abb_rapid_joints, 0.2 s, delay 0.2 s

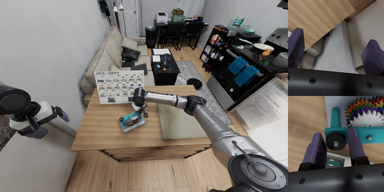R joints 50 44 -58 97 63 -95 49, 527 -268 133, 0 0 -100, 8 100 0, 36. L joints 96 29 -86 85 95 -97 56, 585 137 376, 0 0 -100, 0 100 0, 94. Torso joints 468. Base. Head -40 50. Camera 219 -49 753, 49 -41 -77, -64 -77 0
T_ROB_R: MoveAbsJ [50.4,43.7,-58.4,96.6,63.0,-94.7,48.7], vmax, fine, tool0;
T_ROB_R: g_MoveTo 36.0;
T_ROB_L: MoveAbsJ [96.2,28.9,-86.2,84.8,94.9,-97.2,56.4], vmax, fine, tool0;
T_ROB_L: g_MoveTo 94.0;
Set_torso [467.7];
Set_base [0.0,0.0,0.0];
Set_head [-39.9,50.0];

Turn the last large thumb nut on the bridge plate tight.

T_ROB_R: MoveAbsJ [54.9,45.6,-65.2,96.8,66.5,-90.6,3.9], vmax, fine, tool0;
T_ROB_R: g_MoveTo 0.0;
T_ROB_L: MoveAbsJ [96.3,28.9,-86.2,84.8,95.0,-97.4,56.4], vmax, fine, tool0;
Set_torso [466.3];
